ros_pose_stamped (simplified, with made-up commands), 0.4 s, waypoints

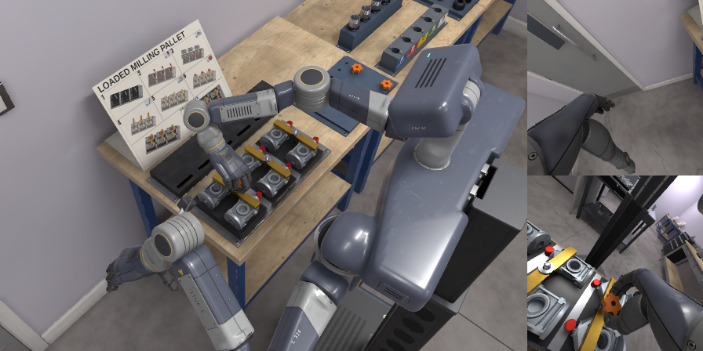R 470 39 104, 0 0 -100, -100 8 0, 32, tips 14 22 124, 24 70 126, 6 69 126, -10 40 66, -21 39 59. L 402 440 271, -13 7 -99, -93 -35 10, 96, tips 15 12 123, 21 -106 124, 4 -106 125, -13 -107 122, -28 -104 102. Base. Camera -4 662 1215, 31 -50 -81, -83 -56 3
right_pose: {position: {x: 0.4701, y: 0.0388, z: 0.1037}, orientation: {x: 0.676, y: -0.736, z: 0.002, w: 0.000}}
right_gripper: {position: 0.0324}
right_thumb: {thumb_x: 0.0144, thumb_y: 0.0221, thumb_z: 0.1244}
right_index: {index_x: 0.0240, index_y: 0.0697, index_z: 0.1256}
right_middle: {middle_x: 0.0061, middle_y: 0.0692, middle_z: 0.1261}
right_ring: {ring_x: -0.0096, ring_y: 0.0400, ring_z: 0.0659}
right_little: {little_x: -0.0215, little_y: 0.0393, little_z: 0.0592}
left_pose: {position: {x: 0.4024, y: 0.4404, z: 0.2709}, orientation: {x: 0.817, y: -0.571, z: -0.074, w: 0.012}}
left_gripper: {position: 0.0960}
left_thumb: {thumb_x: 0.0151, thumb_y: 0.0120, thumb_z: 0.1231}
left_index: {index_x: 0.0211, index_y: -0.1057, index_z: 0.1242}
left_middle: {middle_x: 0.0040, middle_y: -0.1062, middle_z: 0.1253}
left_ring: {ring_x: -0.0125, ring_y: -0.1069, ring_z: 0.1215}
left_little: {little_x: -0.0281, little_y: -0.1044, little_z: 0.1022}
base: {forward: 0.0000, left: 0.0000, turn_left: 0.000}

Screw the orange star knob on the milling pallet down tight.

right_pose: {position: {x: 0.4710, y: 0.0370, z: 0.1029}, orientation: {x: 0.299, y: -0.954, z: 0.004, w: -0.002}}
right_gripper: {position: 0.0138}
right_thumb: {thumb_x: 0.0171, thumb_y: 0.0444, thumb_z: 0.1180}
right_index: {index_x: 0.0220, index_y: 0.0571, index_z: 0.1223}
right_middle: {middle_x: 0.0061, middle_y: 0.0566, middle_z: 0.1214}
right_ring: {ring_x: -0.0095, ring_y: 0.0400, ring_z: 0.0612}
right_little: {little_x: -0.0204, little_y: 0.0404, little_z: 0.0550}
left_pose: {position: {x: 0.4030, y: 0.4390, z: 0.2713}, orientation: {x: 0.817, y: -0.571, z: -0.075, w: 0.011}}
base: {forward: 0.0001, left: 0.0001, turn_left: 0.000}
